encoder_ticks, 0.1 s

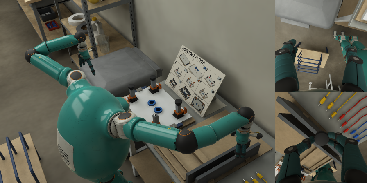R joints 98 104 -94 78 -73 85 -44, 401 -606 1025, 0 -2 -100, -79 -61 1, 32, tips 0 -25 145, 12 25 146, -12 25 146. L joints 101 135 -79 131 -66 93 -71, 221 454 1075, 0 0 -100, 0 -100 0, 126, tips 0 75 145, 12 -74 147, -12 -74 147. Torso joints 472. Base. Camera -443 -1043 2158, 44 63 -64, 77 -63 -9
3161,3226,984,2939,1216,3017,1547,32,0,-25,145,12,25,146,-12,25,146,3197,3583,1151,3544,1294,3111,1244,126,0,75,145,12,-74,147,-12,-74,147,472,0,0,2048

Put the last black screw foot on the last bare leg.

3171,3261,1016,3106,1206,3021,1610,17,0,-6,138,12,10,142,-12,8,141,3197,3582,1151,3544,1294,3111,1244,126,0,75,145,12,-74,147,-12,-74,147,472,0,0,2048
